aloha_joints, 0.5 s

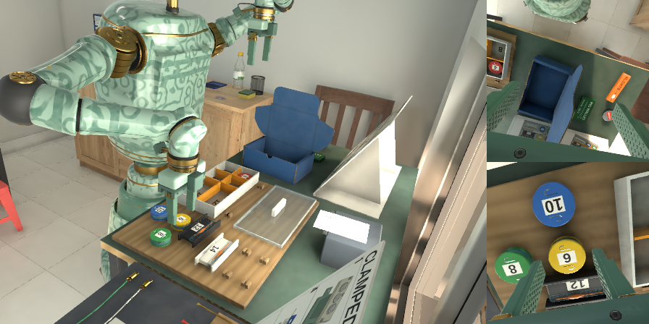R joints 69 78 -75 122 107 -97 77, 387 -362 51, -1 1 -100, 6 100 1, 57. L joints 141 40 -93 125 -88 112 -132, 330 138 337, 0 0 -100, 0 100 0, 110. Torso joints 275. Camera 765 -920 519, -35 83 -44, 90 43 10
[2.454, 0.705, -1.623, 2.183, -1.533, 1.951, -2.305, 1.00, 1.211, 1.361, -1.305, 2.128, 1.869, -1.692, 1.343, 0.52, 0.275]

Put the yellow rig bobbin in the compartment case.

[2.454, 0.705, -1.623, 2.183, -1.533, 1.951, -2.305, 1.00, 1.182, 1.353, -1.316, 2.118, 1.816, -1.656, 1.335, 0.16, 0.275]
